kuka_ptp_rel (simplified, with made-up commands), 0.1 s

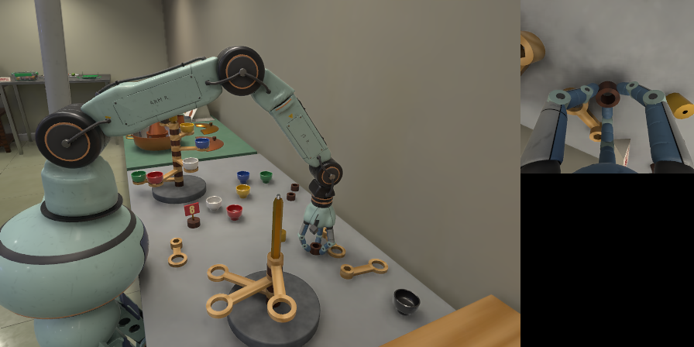R joints 12 58 80 2 36 -118, 556 -126 22, 0 0 -100, -24 97 0, 31, tips 0 -23 148, 21 12 148, -21 12 148. Torso joints 301. Base. Camera 67 -743 595, 39 83 -40, 91 -42 2

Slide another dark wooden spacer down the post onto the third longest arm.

PTP_REL {A1 0.15, A2 -2.08, A3 1.51, A4 -0.33, A5 0.45, A6 1.37}
GRIP(14.7)
SET_thumb({thumb_x 0.0, thumb_y 3.1, thumb_z -1.4})
SET_index({index_x -4.1, index_y -2.2, index_z -2.3})
SET_middle({middle_x 4.2, middle_y -2.2, middle_z -1.8})
